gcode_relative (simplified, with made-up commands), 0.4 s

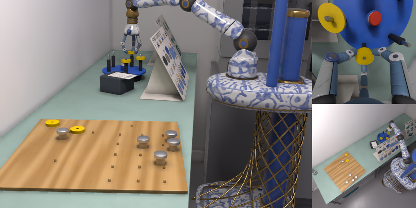R 646 -188 137, 1 0 -100, 86 -50 0, 42, tips 0 -27 146, 26 15 146, -26 16 146. Base. Camera 259 1878 530, 11 -94 -32, -99 -13 2

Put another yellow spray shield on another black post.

G91 G1 X-0.6 Y0.6 Z-11.1 A0.0 B0.0 C0.0 S27.5
